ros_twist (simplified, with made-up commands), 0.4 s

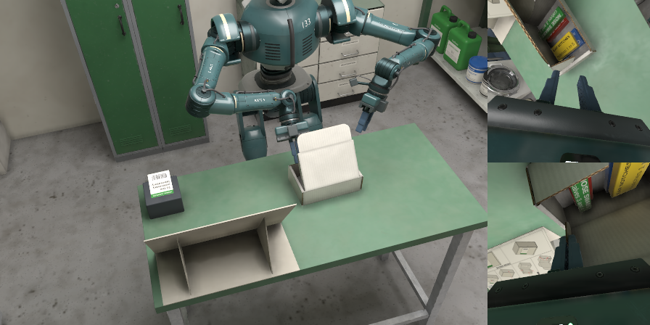R 461 -84 947, 74 -3 -67, 14 98 11, 2. L 449 144 1013, 21 -42 -88, -57 68 -46, 32. Base. Camera 1581 -503 2122, -70 14 -70, 26 96 -6

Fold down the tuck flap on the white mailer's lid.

right_twist: {linear: {x: 0.000, y: 0.000, z: 0.000}, angular: {x: 0.00, y: 0.00, z: 0.00}}
right_gripper: {position: 0.005}
left_twist: {linear: {x: 0.012, y: 0.036, z: 0.036}, angular: {x: -0.49, y: 0.48, z: 0.19}}
left_gripper: {position: 0.032}
cmd_vel: {linear: {x: 0.000, y: 0.000}, angular: {z: 0.000}}
